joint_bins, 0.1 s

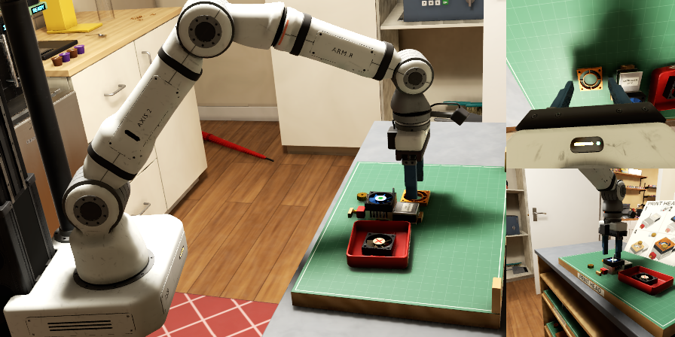R joints -5 35 81 0 64 21, 669 57 63, 1 0 -100, -26 -96 0, 66. Torso joints 394. Camera 549 -1164 685, -14 90 -42, 99 9 -12

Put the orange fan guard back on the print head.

128 129 129 128 126 128 152 128
